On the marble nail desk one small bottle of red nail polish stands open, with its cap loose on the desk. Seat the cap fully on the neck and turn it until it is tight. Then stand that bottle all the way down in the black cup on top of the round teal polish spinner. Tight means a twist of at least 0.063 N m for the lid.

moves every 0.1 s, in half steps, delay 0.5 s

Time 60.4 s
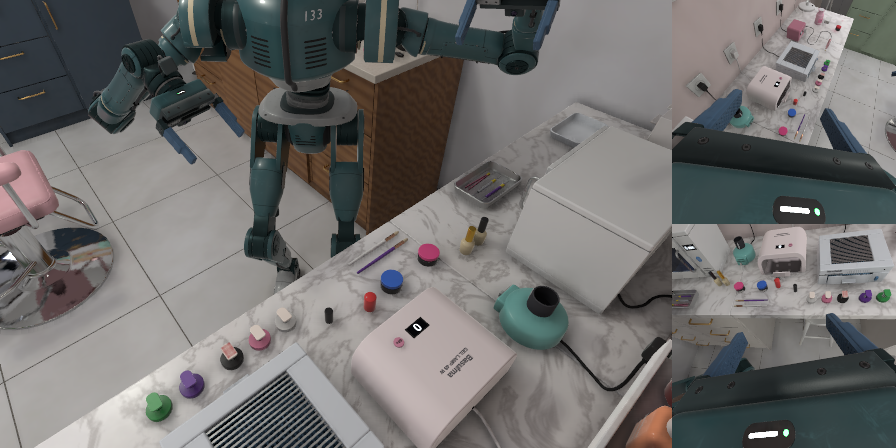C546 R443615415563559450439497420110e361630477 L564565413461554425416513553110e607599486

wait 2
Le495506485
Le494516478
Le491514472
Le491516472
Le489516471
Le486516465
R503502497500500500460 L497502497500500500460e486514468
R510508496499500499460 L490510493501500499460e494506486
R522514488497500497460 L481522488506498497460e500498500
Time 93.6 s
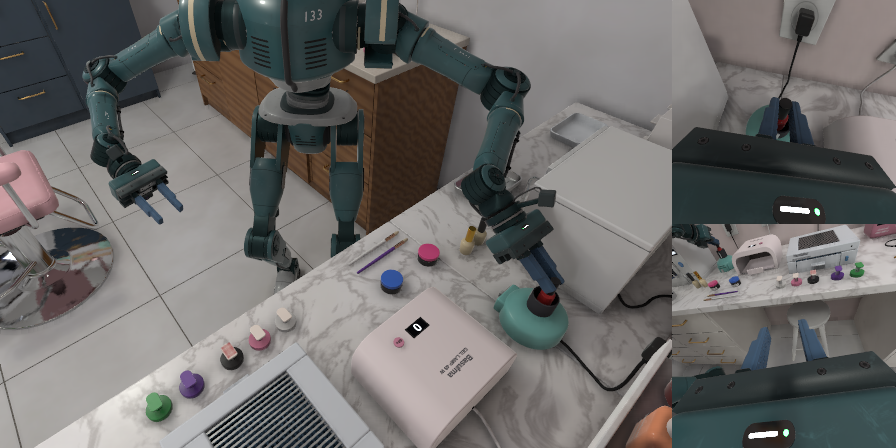C546 R411652407572535440436500423040e347623510 L596648354552550431420500440023e595611461

L478472529
L468460542
L459452555
L452448565
L447450571
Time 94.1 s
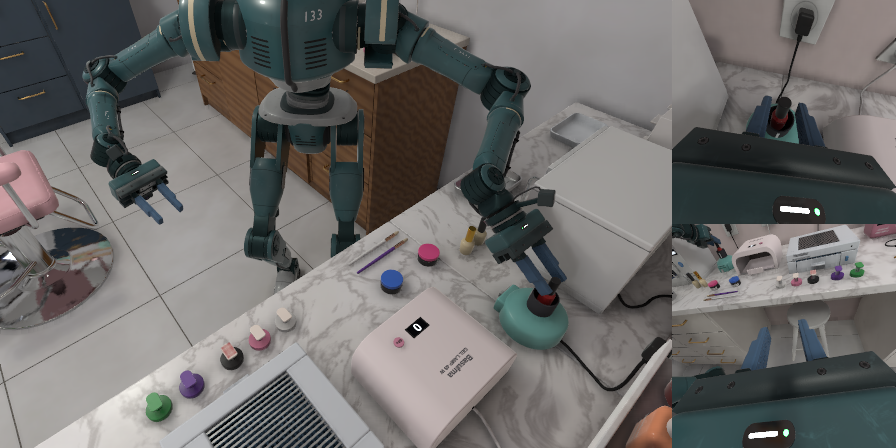C546 R411652407572535440436500423040e347623510 L595647354552550431420500440035e595610461

L447456571
L453464561
L464470549
L477480533
L485488519
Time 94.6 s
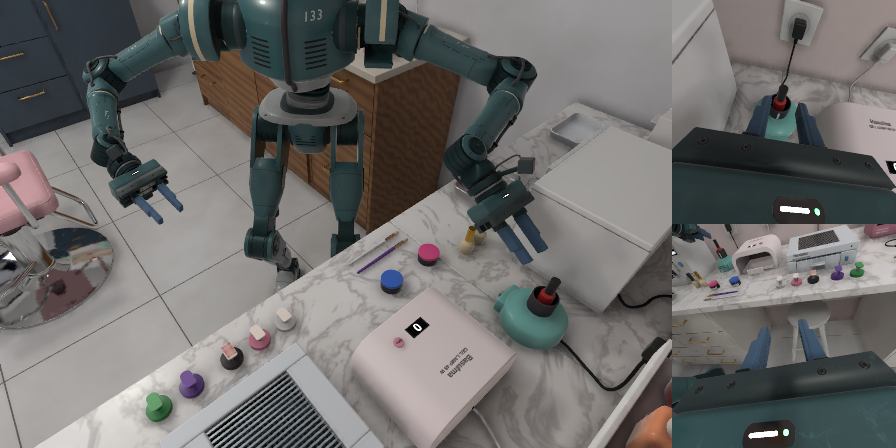C546 R411652407572535440436500423040e347623510 L586636368552550431420500440035e600606468

L493494507
hold
L500500500
hold
hold
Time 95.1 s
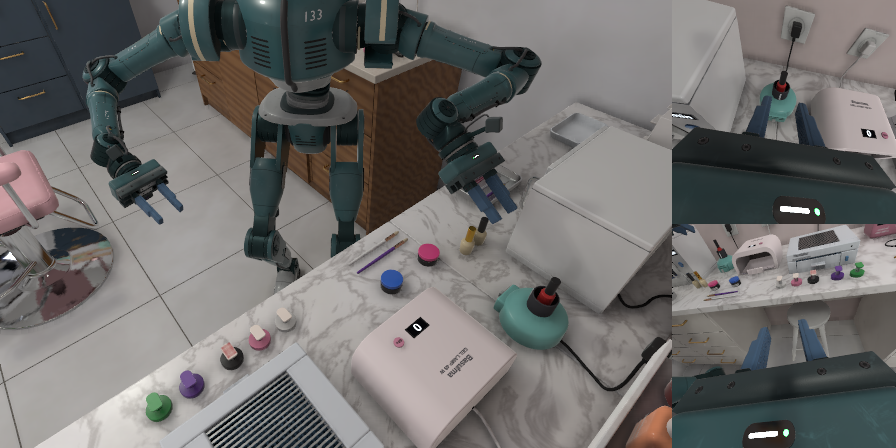C546 R411652408572535440436500423040e347623510 L576629381552550431420500440035e602603470

hold
hold
hold
hold
hold
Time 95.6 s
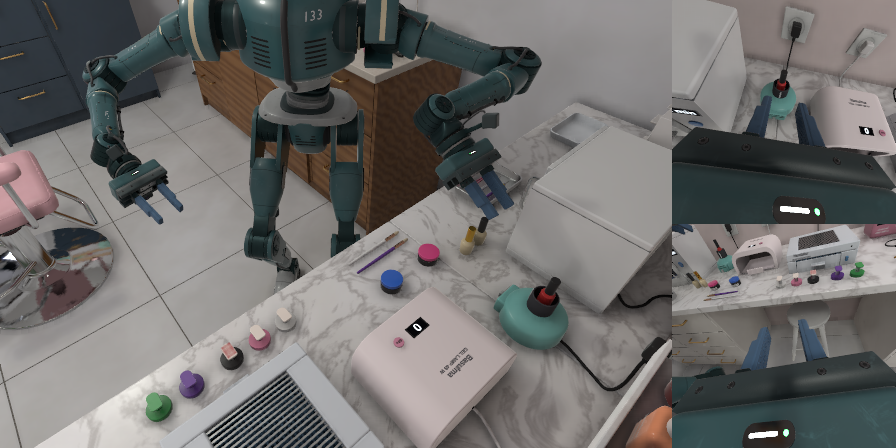C546 R411652407572535440436500423040e347623510 L575628381552550431420500440035e601603470

hold
hold
hold
hold
hold
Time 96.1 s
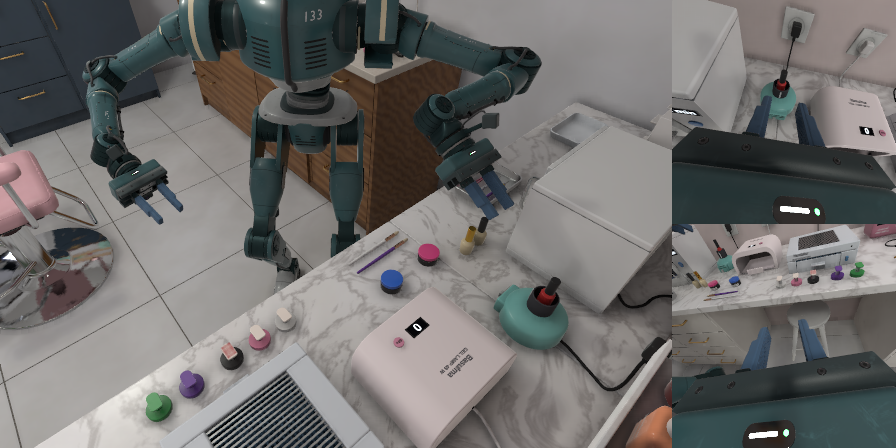C546 R411652407572535440436500423040e347623510 L575628381552550431420500440035e601603470

done
